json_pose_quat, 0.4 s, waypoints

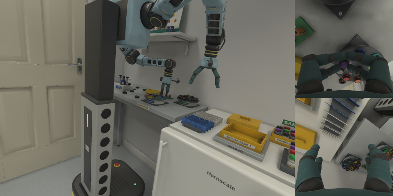R 276 -416 1051, 14 9 -99, -51 86 1, 112, tips 19 -66 131, 19 66 131, -19 66 131, -19 -66 131. L 351 -101 903, -4 6 -100, -77 -64 -1, 0, tips 19 8 105, 19 -4 102, -19 -14 110, -19 15 110. Base. Camera -471 -755 1130, 69 68 -25, 72 -68 11
{"right": {"position": [0.276, -0.416, 1.051], "rotation": [0.082, -0.261, 0.962, 0.026], "gripper": 0.112, "thumb": [0.019, -0.066, 0.131], "index": [0.019, 0.066, 0.131], "middle": [-0.019, 0.066, 0.131], "ring": [-0.019, -0.066, 0.131]}, "left": {"position": [0.351, -0.101, 0.903], "rotation": [0.018, -0.906, 0.422, 0.033], "gripper": 0.000, "thumb": [0.019, 0.008, 0.105], "index": [0.019, -0.004, 0.102], "middle": [-0.019, -0.014, 0.110], "ring": [-0.019, 0.015, 0.110]}, "base": [0.000, 0.000, 0.000]}

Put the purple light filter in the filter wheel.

{"left": {"position": [0.351, -0.102, 0.900], "rotation": [0.017, -0.906, 0.422, 0.031], "thumb": [0.019, 0.011, 0.105], "index": [0.019, -0.006, 0.103], "middle": [-0.019, -0.002, 0.101], "ring": [-0.019, 0.003, 0.101]}}
